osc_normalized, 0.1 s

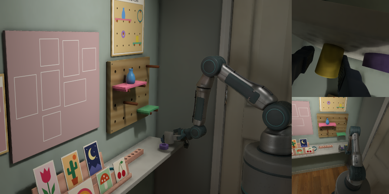R 684 27 28, 91 6 -41, -7 100 0, 56. Base. Camera -457 1544 665, 63 -75 -19, -76 -65 2

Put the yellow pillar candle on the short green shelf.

[0.000, 0.000, 0.000, 0.000, 0.000, 0.000, 0.27, 0.000, 0.000, 0.000]
